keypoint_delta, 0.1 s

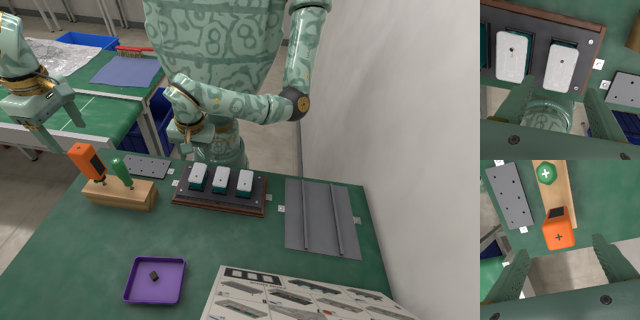R -375 364 364, -1 100 -1, -13 -1 -99, 75. L -102 482 408, 0 100 1, -99 0 16, 60. Base. Camera 636, 4 76 64, 100 -5 0

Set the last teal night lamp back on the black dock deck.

done
